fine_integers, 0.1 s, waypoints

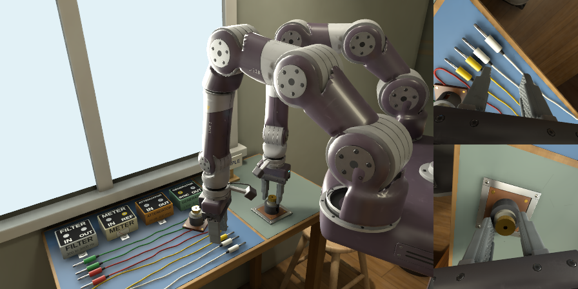R 362 -123 62, 1 0 -100, 100 7 1, 38. L 402 131 81, -1 0 -100, -24 97 0, 44. Camera -6 712 675, 52 -74 -42, -83 -56 -3
36179,-12302,6164,21424,22903,109,3751,40152,13147,8149,3816,-31094,-34,4358

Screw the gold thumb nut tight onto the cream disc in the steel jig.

36140,-12319,6148,21565,22742,109,951,40141,13111,8157,3662,-31149,-84,4358
